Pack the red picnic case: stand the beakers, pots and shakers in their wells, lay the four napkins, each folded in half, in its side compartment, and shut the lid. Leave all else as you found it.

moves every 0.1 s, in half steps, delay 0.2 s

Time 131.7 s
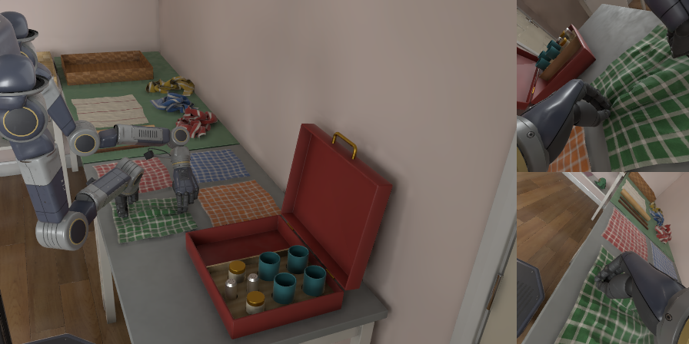C528 R402730604500600499466501594000t517546623i524554627m505544623r490541560l479540554e391680507 L446733620500600500467500594000t517457624i523444624m506452626r490457556l478459551e372671617

Rt499462499i502535499m500535500
Rt500475498i499524498m500523498
Ri499513497m501511499r500500501l500500501
Ri498505498m501504499
Rt500499500
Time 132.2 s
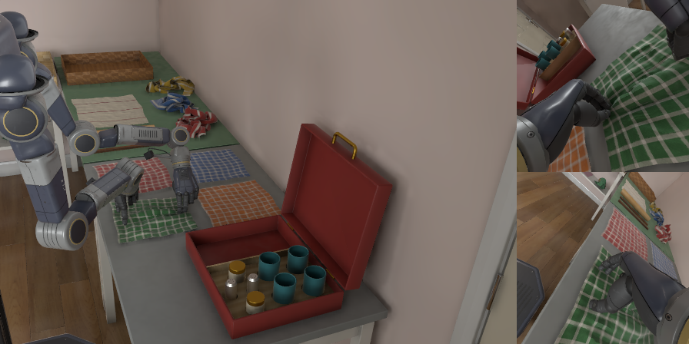C528 R402730604500600499466501594069t515504624i525588627m505588626r490540565l479539559e391680507 L446733620500600500467500594000t517457624i523444624m506452626r490457556l478459551e372671617

hold
Rt500501501i500500499
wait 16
R500500500
R500504500
R500504500
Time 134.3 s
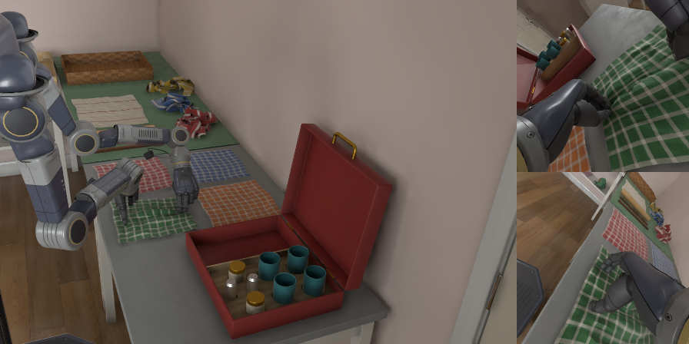C528 R402730604500600499466501594073t515503625i524591625m506590625r490540566l478539560e391680507 L446733620500600500467500594000t517457624i523444624m506452626r490457556l478459551e372671617

hold
R499500497
R499500497
hold
hold
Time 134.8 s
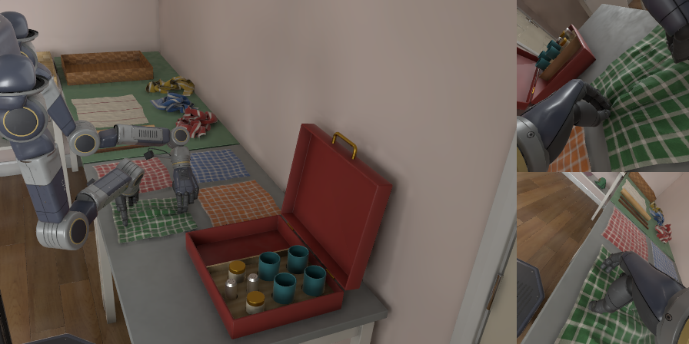C528 R402731604500600499466501594073t515503625i524591625m506590625r490540566l478539560e392680507 L446733620500600500467500594000t517457624i523444624m506452626r490457556l478459551e372671617

R498504499
R498508499
R499510497
R499510497
R500510500
R500506500
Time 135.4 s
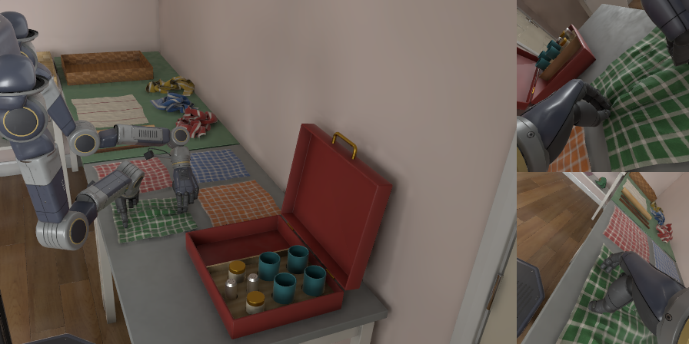C528 R402733604500600499466501594073t515503625i524591625m506590625r490540566l478539560e392680507 L446733620500600500467500594000t517457624i523444624m506452626r490457556l478459551e372671617

hold
R499504497m500502501
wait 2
Rt500507500i500490501m500492501
Rt500510500i500487501m500488501
Rt500510500i500488500
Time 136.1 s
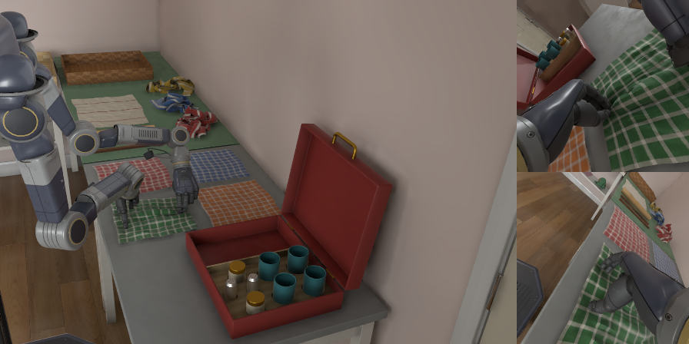C528 R402733604500600500466500594072t515503625i524591625m507589625r490540566l478539560e391680507 L446733620500600500467500594000t517457624i523444624m506452626r490457556l478459551e372671617

R500506496t500510500i500489500m500501500
Rt500509500i500488500
Rt500509500i500487500
Rt500510499i500498499
Rt500511500
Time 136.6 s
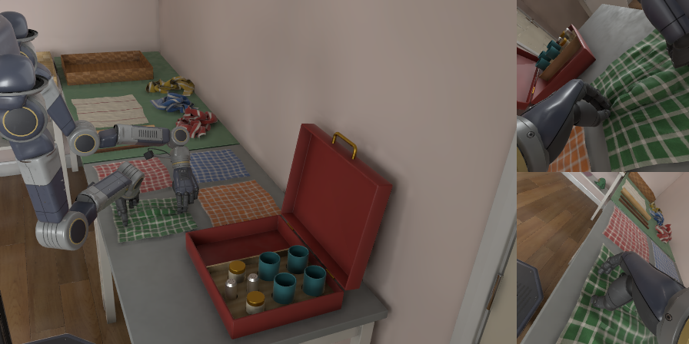C528 R402733604500600501466500594050t515517625i524575626m507587626r490540566l478539560e392680507 L446733620500600500467500594000t517457624i523444624m506452626r490457556l478459551e372671617

Rt500504500i499493499m500499500
Rt500502499i499490499m500496499r500500499l501500499
Rt501506498i499489499m499493499r500500497l501500497
Rt501508498i499490498m499493499
Rr500500497l501500497
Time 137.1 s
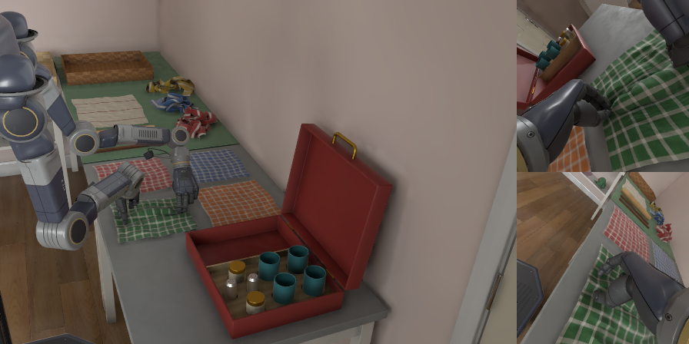C528 R402733604500600500466500594038t515525624i524570626m507586625r490540565l479539559e392680507 L446733620500600500467500594000t517457624i523444624m506452626r490457556l478459551e372671617

Rt500504499i500492498m500497500r500500497l501501497
Rt500503499i500494499m500497500
Ri500494499r500500497l500500498
Rt500502500m500497500l500500498
Ri499496499r500501497l500500498
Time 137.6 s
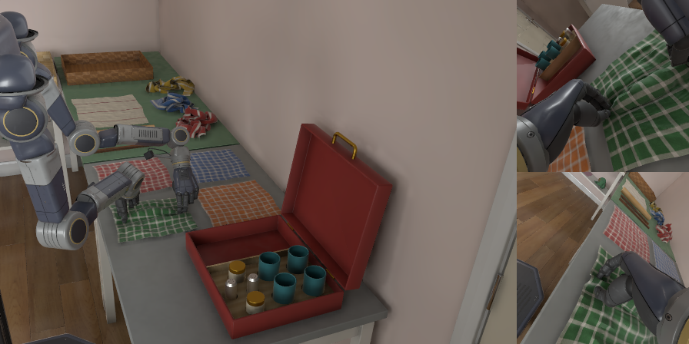C528 R402733604500600500466500594023t516533622i523561624m506580624r490540561l479540555e392680507 L446733620500600500467500594000t517457624i523444624m506452626r490457556l478459551e372671617

Rt500502500l500501498
Ri500497500m500497500
Rt500502500m500496500r499501499l500501499
Rt500506498i500496499m500494499l500501499
R500502496t500508498i499495499m500492499r500501499
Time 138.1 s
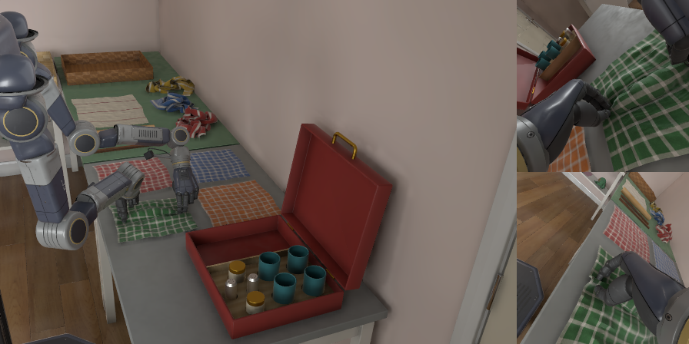C528 R402733604500600500466500594018t516535622i523557624m506579624r490541557l479540552e392680507 L446733620500600500467500594000t517457624i523444624m506452626r490457556l478459551e372671617

Rt500508498i499495499r500501499
R499500497i499496499m500495499r500502499
Rt501506499i499494499m500496500
Rt501507498m500497500
Ri499493498m500497500
